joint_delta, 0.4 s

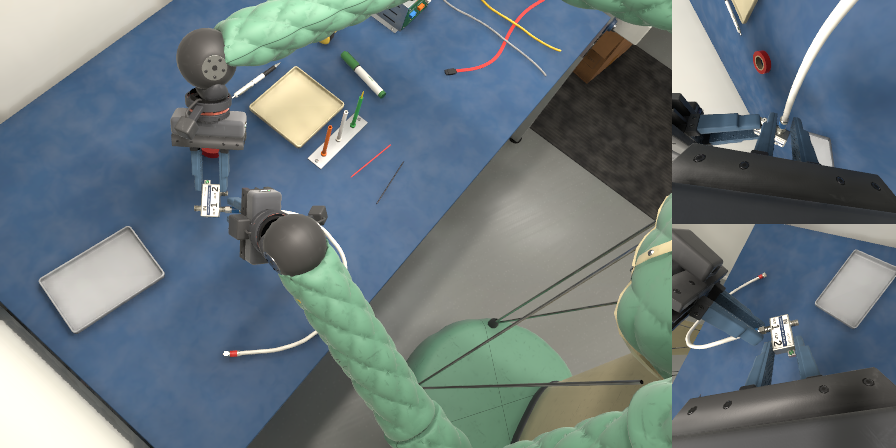R joints 72 9 -89 71 106 -69 114, 783 223 168, -34 44 -83, 85 52 -7, 29. L joints 4 15 -5 120 21 -77 57, 725 235 150, 66 -23 -71, -44 65 -62, 20. Torso joints 844. Camera 457 593 1112, 11 -41 -90, -83 -54 14

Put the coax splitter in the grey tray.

R518495482509481495525471 L512507486500480464502480
